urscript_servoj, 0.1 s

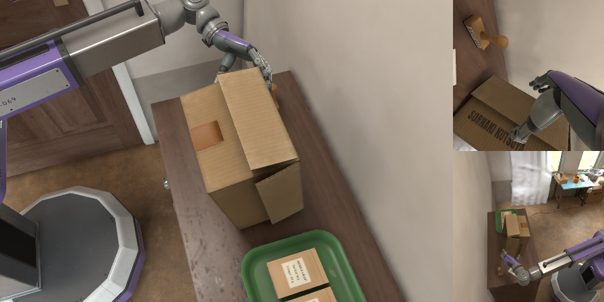R joints -14 91 182 -75 -82 16, 750 -50 161, -26 -88 -39, 94 -32 10, 93, tips 15 -10 122, 21 103 119, 4 105 123, -13 105 119, -28 102 98. Torso joints 629. Camera 575 -546 816, 12 47 -87, 96 -28 -2
servoj([-0.2383, 1.5914, 0.182, -1.3098, -1.4388, 0.2768])
rq_move(0)
set_thumb([0.015, -0.010, 0.122])
set_index([0.021, 0.103, 0.119])
set_middle([0.004, 0.105, 0.123])
set_ring([-0.013, 0.105, 0.119])
set_little([-0.028, 0.102, 0.098])
set_torso([0.629])

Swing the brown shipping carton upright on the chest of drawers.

servoj([-0.2203, 1.5916, 0.181, -1.3074, -1.4249, 0.2588])
